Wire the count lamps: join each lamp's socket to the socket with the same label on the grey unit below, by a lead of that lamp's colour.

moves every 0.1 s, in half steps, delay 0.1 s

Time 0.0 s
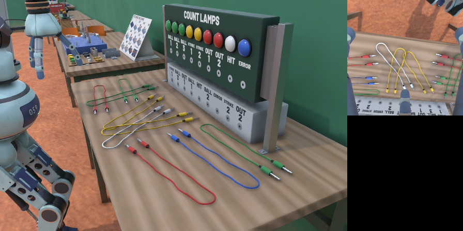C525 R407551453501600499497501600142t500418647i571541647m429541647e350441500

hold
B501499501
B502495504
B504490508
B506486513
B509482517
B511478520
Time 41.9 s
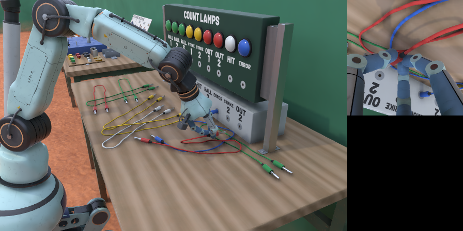C525 R522604442539590517451505587004t500480645i501502645m492501648e419518452

R538500522504496493500
R542498523503496495500
R537500520
R532502515500500498500
R526504514
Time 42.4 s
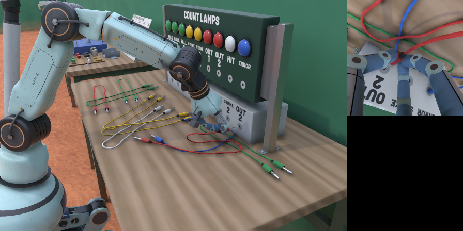C525 R532604447542589520449505586004t500480645i501502645m492501648e425521452

R520504512
R516500510
R513500507
R507500504
Rt500528483i468480465m539481461
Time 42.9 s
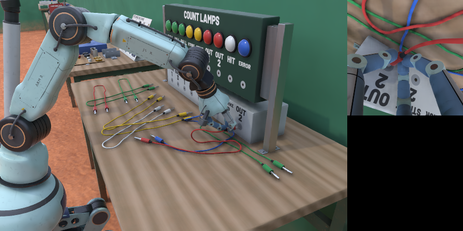C525 R537604450543588519450505586004t500480645i501502645m492501648e429524452

Rt500532480i465478459m542479455
Rt500535477i462476453m544478448
R504500501t500536475i461476449m545477445
R509500504
R517500508
R517500508i462476450
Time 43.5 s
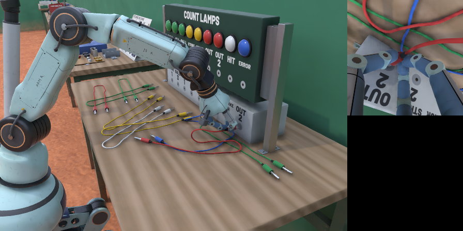C525 R538604450543588519450505586004t500480645i501503645m492501648e429524452

R513500505t500535476
hold
hold
hold
R513502507t500532478
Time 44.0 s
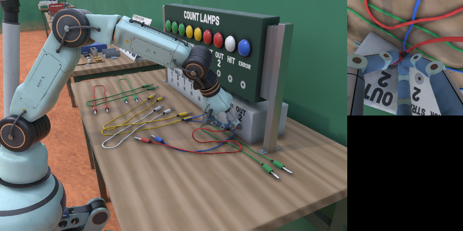C525 R540604451543588519450505586002t500482644i501502645m493502648e431525452

R517504508i461476449
hold
R511510504
Rt500523485i466479458m544484453
Rt500517490i475479468m541490462
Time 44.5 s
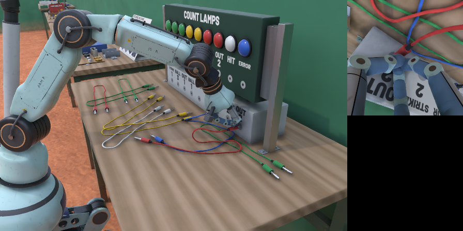C525 R542602452544588519450506586003t500491639i493502641m491492645e432526452

Rt500484513i521500512m498521509
Rt500482515
Rt500484513i525499514
Rt500478509i530509509m486523506
R500508502t500477508i532511508m485524505
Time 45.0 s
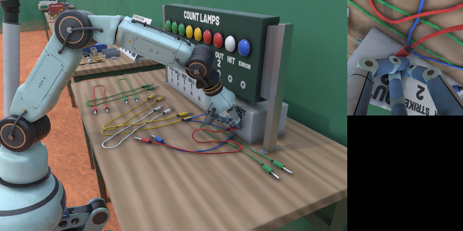C525 R542603452544588519450506586006t500499639i487504639m493484642e432526452

Rt500477508m486523504
R503510496t500478508i517502503m488516502
R498512489t500477508m489513502
R487512483t500475508m489514502
R476514479t500473508m491511502
